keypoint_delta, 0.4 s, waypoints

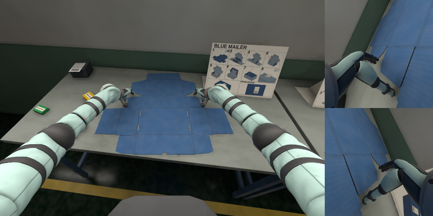R 229 577 584, 11 97 22, -42 -15 89, 81, tips 13 -11 103, 18 89 104, 3 90 105. L -212 577 585, -11 97 22, -42 16 -90, 81, tips 12 11 103, 18 -89 104, 3 -90 105. Base. Head 0 45. Camera 1444, 0 75 66, 100 0 0

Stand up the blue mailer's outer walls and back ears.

R489502476501500501501501501t501500500i500500500 L508501477501501499501500499t502499500 B500500500
